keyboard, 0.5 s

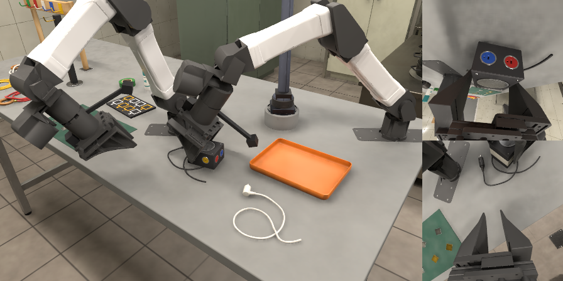R -209 410 679, 47 85 24, 41 3 -91, 31. L -46 460 697, -48 85 22, -44 -1 -90, 75. Camera 488, -2 52 85, 100 4 0

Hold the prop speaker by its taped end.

L> a6 w1 j1 x25
